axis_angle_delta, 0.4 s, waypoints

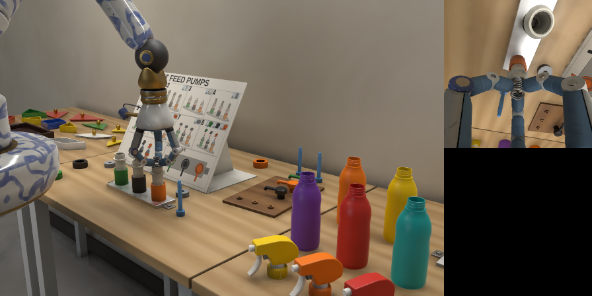R 431 -75 96, 1 0 -100, 98 -21 1, 14, tips 0 -16 131, 13 8 131, -13 7 131. Base. Camera -211 -952 435, 67 69 -27, 71 -70 -1

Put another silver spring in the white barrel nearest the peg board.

position: 0.0 0.0 0.1; rotation: 0.45 -0.84 0.31 0.1; gripper: 1.6; thumb: 0.0 -0.1 0.0; index: 0.1 0.1 0.0; middle: -0.1 0.0 0.0
base: 0.0 0.0 0.0
